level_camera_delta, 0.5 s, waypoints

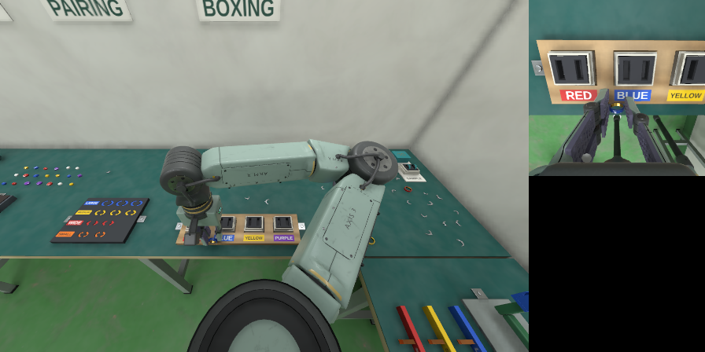R -145 464 231, 0 100 -1, 100 0 0, 23. Base. Head 0 45. Camera 506, 0 71 71, 100 0 0

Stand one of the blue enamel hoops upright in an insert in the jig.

R506463513501549500498 B500500500
